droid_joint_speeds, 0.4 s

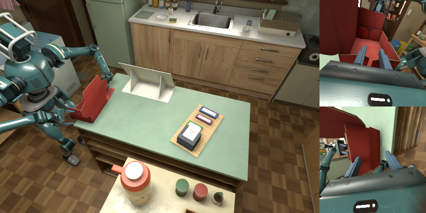R joints 97 67 -108 122 -71 37 -147, 418 -134 970, 21 69 -69, 24 -72 -65, 70. L joints 53 64 -80 100 -14 52 -110, 404 138 934, 0 -99 -14, -100 0 0, 36. Torso joints 386. Base. Camera 1269 -648 1945, -25 62 -74, 93 37 -1

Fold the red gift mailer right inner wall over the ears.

[-0.19, -0.30, 0.06, -0.14, 0.01, -0.21, -0.15, 0.39, 0.00, 0.00, 0.00, 0.00, 0.00, 0.00, 0.00, 0.66, 0.000, 0.000, 0.000, 0.000]
